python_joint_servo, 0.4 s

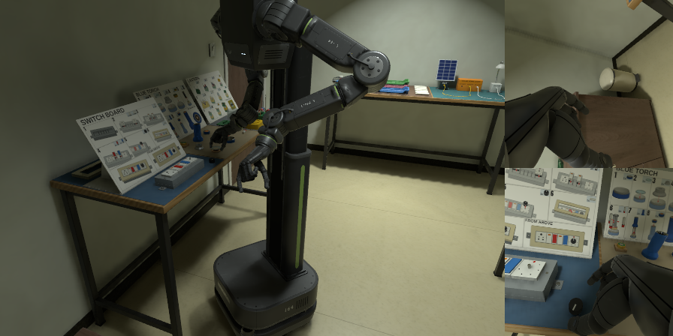R joints -47 23 -41 113 -70 -68 152, 157 -160 71, 49 22 -84, 39 -92 -1, 34, tips 13 7 105, 13 71 105, 5 37 62, -8 34 55, -17 33 50. L joints -53 53 -4 129 -26 -51 45, 261 378 138, 10 50 -86, -98 18 0, 43, tips 12 -1 104, 13 -77 105, 6 -37 62, -8 -34 55, -18 -33 50. Torso joints 921. Base. Camera 659 1122 567, -43 -81 -40, -88 47 -1
right.servo_j([-0.822, 0.406, -0.707, 1.965, -1.214, -1.180, 2.654])
right.gripper.move(0.034)
right.move_thumb(0.013, 0.007, 0.105)
right.move_index(0.013, 0.071, 0.105)
right.move_middle(0.005, 0.037, 0.062)
right.move_ring(-0.008, 0.034, 0.055)
right.move_little(-0.017, 0.033, 0.050)
left.servo_j([-0.930, 0.923, -0.064, 2.243, -0.448, -0.891, 0.783])
left.gripper.move(0.043)
left.move_thumb(0.012, -0.001, 0.104)
left.move_index(0.013, -0.077, 0.105)
left.move_middle(0.006, -0.037, 0.062)
left.move_ring(-0.008, -0.034, 0.055)
left.move_little(-0.018, -0.033, 0.050)
torso.move(0.921)
base.move(0.000, 0.000, 0.000)

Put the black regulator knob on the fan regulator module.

right.servo_j([-0.790, 0.383, -0.672, 1.886, -1.194, -1.167, 2.704])
right.move_index(0.013, 0.072, 0.105)
left.move_index(0.013, -0.078, 0.105)
left.move_middle(0.006, -0.037, 0.061)
